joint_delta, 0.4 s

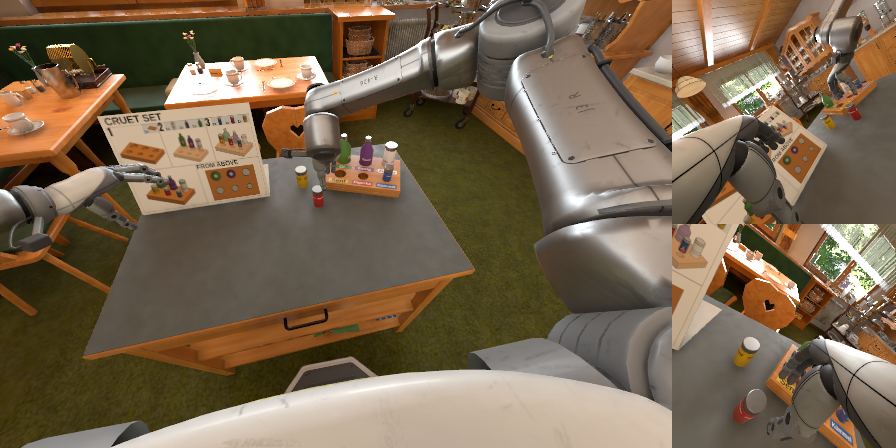R joints 101 39 -103 91 -116 63 -82, 675 -64 921, 2 -1 -100, 97 -22 3, 58, tips 13 14 134, 25 87 135, 7 88 136, -11 88 132. L joints 4 92 -17 111 -58 18 141, 555 361 1004, 35 -24 -90, -75 51 -43, 104, tips 9 10 133, 25 -113 134, 6 -113 135, -11 -113 131. Torso joints 691. Base. Camera 130 -10 1383, 61 -11 -79, -17 -99 0

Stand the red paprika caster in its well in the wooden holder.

R484466499481483494510500t500500500i500499500m500500500r500500500 Lt500501500i500499500r500499499
